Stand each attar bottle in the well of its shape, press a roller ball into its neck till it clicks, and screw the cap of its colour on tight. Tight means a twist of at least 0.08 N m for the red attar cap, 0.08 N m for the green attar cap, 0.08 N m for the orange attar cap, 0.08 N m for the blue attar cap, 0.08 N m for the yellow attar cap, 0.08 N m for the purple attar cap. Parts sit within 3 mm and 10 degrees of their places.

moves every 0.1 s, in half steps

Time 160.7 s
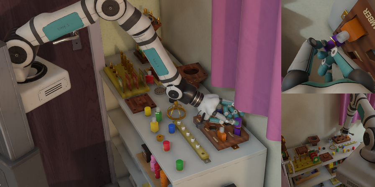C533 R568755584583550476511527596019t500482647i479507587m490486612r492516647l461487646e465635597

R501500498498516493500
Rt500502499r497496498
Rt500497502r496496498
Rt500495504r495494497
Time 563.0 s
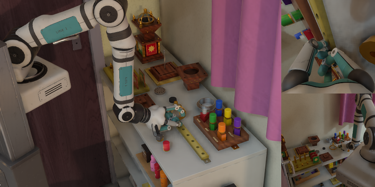C533 R515771606579553531451526583014t500486647i478507587m491486611r491512647l461487646e465636587

Rt500504498r502496499
Rt500505497
Rt500505497r503496498
Rt500505497r503495497
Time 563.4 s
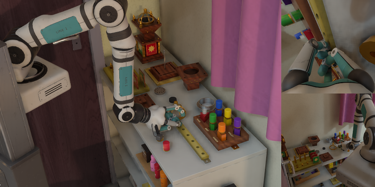C533 R515771606579553531451526583013t500488645i478507587m491486611r491512648l461487646e465636587

R498496499t500505497r502496497
hold
R498494499
R498492499
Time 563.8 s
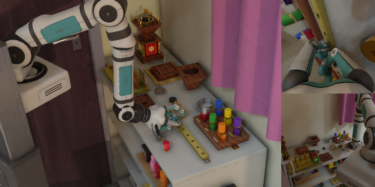C533 R515770606579553531451526583013t500489644i478507587m491486611r491513647l461487646e465635587

R498492499
R498492499
R498488499
R498484499
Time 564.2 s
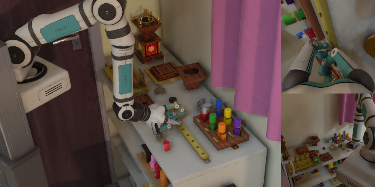C533 R515768606579553531451526583013t500489644i478507587m491486611r491513647l461487646e464634587

R500476500
R502470501
R512456502500502500500
R527446503500506500500
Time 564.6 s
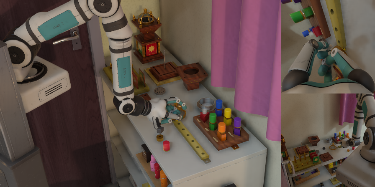C533 R518761606580553530452526584013t500489644i478507587m491486611r491513647l461487646e461627588

R552448503500510500500
R572460505500514500500
R585474505500518500500
R580484506500516500500
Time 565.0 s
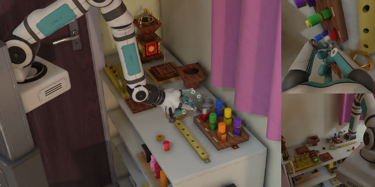C533 R534753607582553521461526588013t500489644i478507587m491486611r491513647l461487646e458621593

R560492503500512500500
R535496501500508500500
R515498501
hold
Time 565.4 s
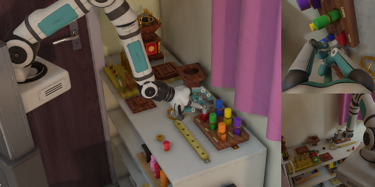C533 R541753607583553517465526590013t500489644i478507587m491486611r491513647l461487646e459622596

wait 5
R496498499
hold
hold
hold
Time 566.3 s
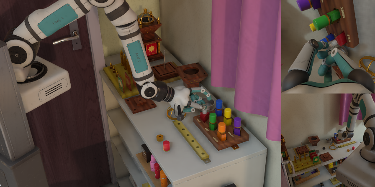C533 R541753607583553517465526590013t500489644i478507587m491486611r491513647l461487646e459622596

R498498499503500499500
R500500500505500497500
R501500498509500497500
R501502498512500496500
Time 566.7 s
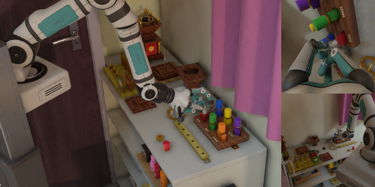C533 R541753607584551520465522591013t500489644i478507587m491486611r491513647l461487646e459624595

R499502497509500497500
R499502497505500497500
R499504497
R498508499
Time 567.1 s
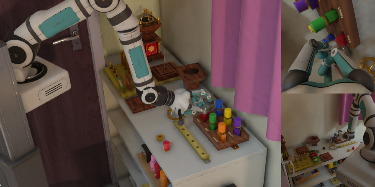C533 R541755607585549521466519592013t500489644i478507587m491486611r491513647l461487646e461626594

R498506499
R498502499
R498500499
hold
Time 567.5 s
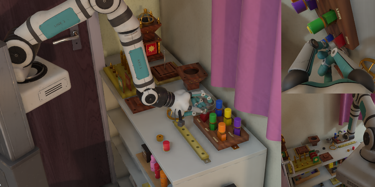C533 R542756607585549521466519592013t500489644i478507587m491486611r491513647l461487646e461627594

hold
hold
Rt500493499r497504500
hold
Rt500493500r497504500
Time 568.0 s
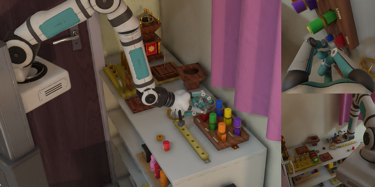C533 R542756607585549521466519592018t500485643i478507587m491486611r489515647l461487646e461627594

Rt500491501r497504500
Rt500490502r497504500
Rt500492502r497504499
Rt500495502r497504499
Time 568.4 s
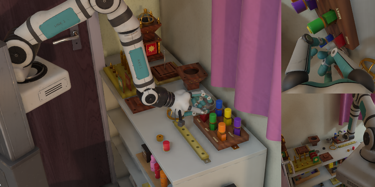C533 R542756607585549521466519592029t500474645i478507587m491486611r486520647l461487646e461627594

Rr497503500
hold
hold
R496492505498500499500
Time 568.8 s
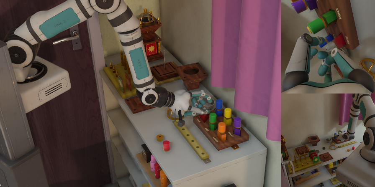C533 R542756607585549521466519592032t500472646i478507587m491486611r484522647l461487646e461627594

R494484511494500498500
R491480520492500499500
R489482528490500499500
R487492527492502499500
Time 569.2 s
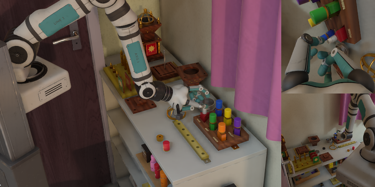C533 R540753612585550518466525591033t500472646i478507587m491486611r483523647l461487646e459624598

R491498520494502500500
R495502509
R497506503
R498512499
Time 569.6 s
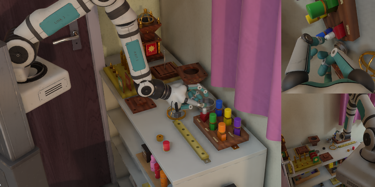C533 R539754614585550516467527590033t500472646i478507587m491486611r483523647l461487646e459624601

R498514499
R498516499
R496522499t500501500
R496524499t500502500
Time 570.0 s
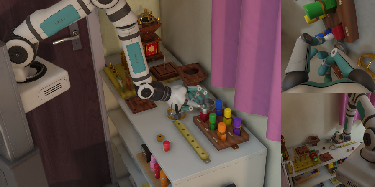C533 R540755614586548516467528590033t500472646i478507587m491486611r483523647l461487646e461626602

R496526499t500503500
Rt500504500
Rt500505500
Rt500505500
Rt500505500
R496524501t500505500
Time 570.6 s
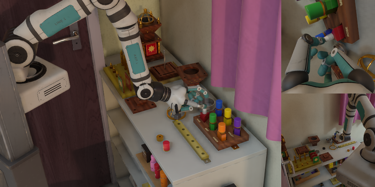C533 R540755614587548515468530590032t500473646i478507587m491486611r483523647l461487646e461627602

R496512501t500505499
R496500499t500504499
R495484496504498506500t500504498
R489470490503494503500t500503497
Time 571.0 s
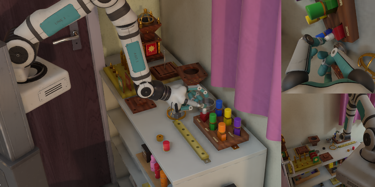C533 R539754613585550516467528590030t500475646i478507587m491486611r483523647l461487646e460624601

R473472472504490501500t500499498
R455486451501484503500t500496501
R440502434499478502500t500495502
R432514425502472501500t500497502
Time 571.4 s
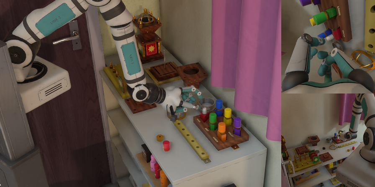C533 R532751606583551524458527587031t500474645i478507587m491486611r483523647l461487646e457620590

R430520420501470503500
R428522419499472502500
R427524421499472502500
R429524423499470502500
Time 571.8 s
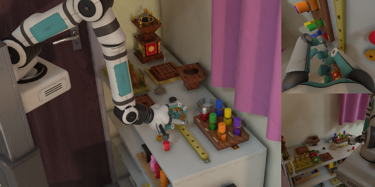C533 R517755589575552540441527576033t500472646i478507587m491486611r483523647l461487646e454623567

R434522427499472502500
R439520435499476502500
R456514454500482500500
R473508472500488500500
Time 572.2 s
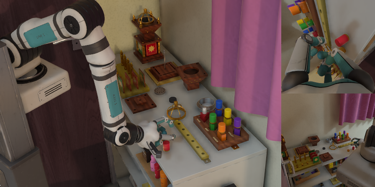C533 R502760574565552555427526563033t500472646i478507587m491486611r483523647l461487646e447627550

R487502487
hold
hold
R499500502
hold
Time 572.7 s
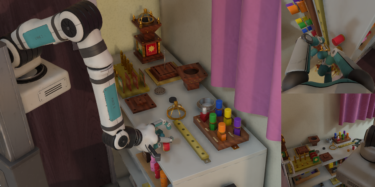C533 R501761572564553556425526561033t500472646i478507587m491486611r483523647l461487646e446628548

hold
R499498504
R501500504
hold
hold
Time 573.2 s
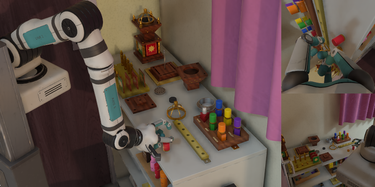C533 R501761572564553556425526561033t500472646i478507587m491486611r483523647l461487646e446628548

hold
R497502501
R497508501
R500520500
R500528500
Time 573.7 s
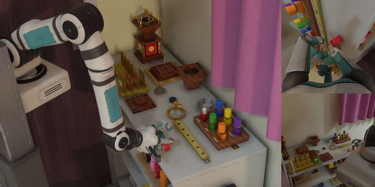C533 R501763572564553556425526561033t500472646i478507587m491486611r483523647l461487646e447630547

R497532501
R497532501
R497524501497498501500
R497514501
